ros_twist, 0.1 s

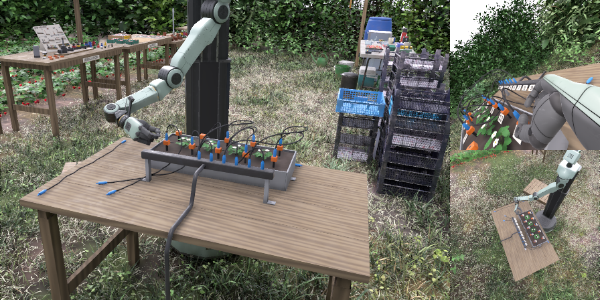R 514 -320 908, 13 92 -37, 99 -12 3, 9, tips 23 36 129, 24 76 131, 8 52 86, -13 50 75. Base. Camera 2140 -416 1507, -90 21 -38, 22 98 3

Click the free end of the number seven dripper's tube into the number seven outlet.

twist: {linear: {x: -0.007, y: -0.077, z: 0.069}, angular: {x: 0.00, y: 0.00, z: 0.00}}
gripper: {position: 0.010}
thumb: {thumb_x: -0.008, thumb_y: 0.015, thumb_z: -0.002}
index: {index_x: 0.000, index_y: 0.000, index_z: 0.000}
middle: {middle_x: 0.000, middle_y: -0.001, middle_z: 0.024}
ring: {ring_x: 0.000, ring_y: 0.000, ring_z: 0.000}
cmd_vel: {linear: {x: 0.000, y: 0.000}, angular: {z: 0.00}}
